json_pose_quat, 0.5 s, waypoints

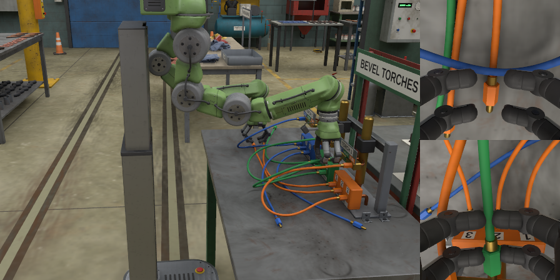R 529 -323 154, 4 -10 -99, 4 99 -10, 3, tips 19 -10 129, 18 9 129, -18 15 130, -18 -12 127. L 407 202 33, 0 5 -100, -100 6 0, 22, tips 19 19 130, 18 -19 131, -18 -19 131, -18 19 131. Base. Camera -38 -1585 738, 12 93 -36, 99 -13 1
{"right": {"position": [0.529, -0.323, 0.154], "rotation": [0.019, 0.019, 0.998, -0.052], "gripper": 0.003, "thumb": [0.019, -0.010, 0.129], "index": [0.018, 0.009, 0.129], "middle": [-0.018, 0.015, 0.130], "ring": [-0.018, -0.012, 0.127]}, "left": {"position": [0.407, 0.202, 0.033], "rotation": [0.018, -0.687, 0.727, 0.016], "gripper": 0.022, "thumb": [0.019, 0.019, 0.130], "index": [0.018, -0.019, 0.131], "middle": [-0.018, -0.019, 0.131], "ring": [-0.018, 0.019, 0.131]}, "base": [0.000, 0.000, 0.000]}

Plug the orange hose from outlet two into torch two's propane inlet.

{"right": {"position": [0.545, -0.324, 0.153], "rotation": [0.017, 0.027, 0.996, -0.078], "gripper": 0.000, "thumb": [0.019, 0.004, 0.119], "index": [0.018, -0.014, 0.113], "middle": [-0.018, -0.008, 0.115], "ring": [-0.018, 0.008, 0.115]}, "left": {"position": [0.407, 0.226, 0.015], "rotation": [0.018, -0.670, 0.742, 0.016], "thumb": [0.019, 0.020, 0.130], "index": [0.018, -0.019, 0.130]}}
